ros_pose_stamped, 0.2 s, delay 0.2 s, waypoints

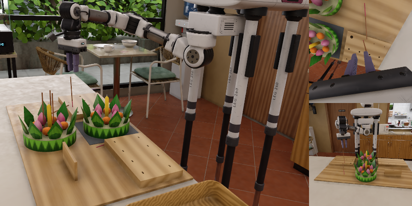R 743 -167 204, -2 1 -100, 47 -88 -1, 20. Base. Camera 1108 1036 517, -50 -79 -34, -85 52 6
pose: {position: {x: 0.7430, y: -0.1672, z: 0.2038}, orientation: {x: -0.970, y: -0.243, z: 0.008, w: 0.005}}
gripper: {position: 0.0195}
base: {forward: 0.0000, left: 0.0000, turn_left: 0.000}

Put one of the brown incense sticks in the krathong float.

pose: {position: {x: 0.7472, y: -0.1802, z: 0.1890}, orientation: {x: -0.970, y: -0.244, z: 0.007, w: 0.003}}
base: {forward: -0.0005, left: -0.0005, turn_left: 0.000}
